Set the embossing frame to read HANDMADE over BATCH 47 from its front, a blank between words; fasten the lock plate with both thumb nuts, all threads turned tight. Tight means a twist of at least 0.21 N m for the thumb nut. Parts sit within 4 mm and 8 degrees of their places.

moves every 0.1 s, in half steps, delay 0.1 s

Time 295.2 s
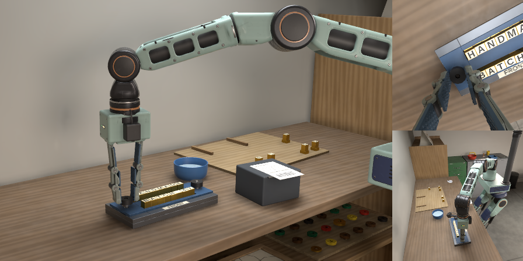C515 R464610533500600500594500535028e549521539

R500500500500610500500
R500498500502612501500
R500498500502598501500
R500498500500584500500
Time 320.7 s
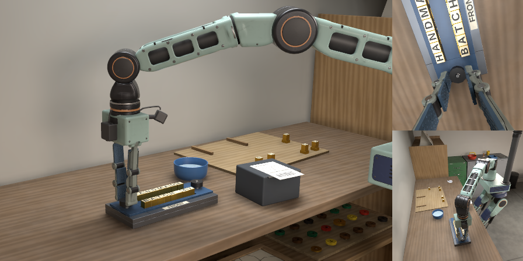C515 R464611533500600500564500423028e549521536

R500500500500500500505
hold
hold
R500498500500482500500
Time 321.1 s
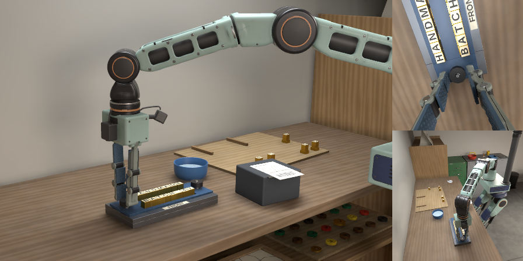C515 R464611533500600500564500423033e549521536

R500494500500450500500
R500492500500422500500
R500496500500404500500
R500500500500398500500
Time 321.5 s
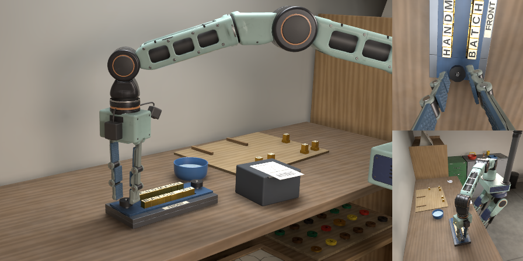C515 R464609533500600500590500457033e549521537

R502500501501394498500
R500500500501394498500
R500500500500394500500
R499500502500392500500
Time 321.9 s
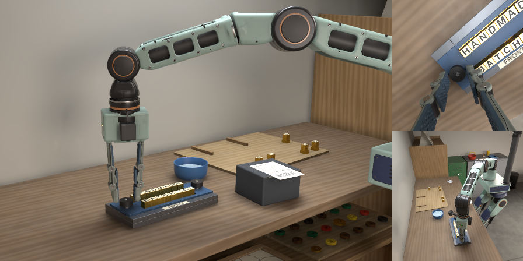C515 R464609533500600501594499534033e549522539

R500500500498392499500
R501502498498392499500
R500500500500394500500
R500500500500400500500
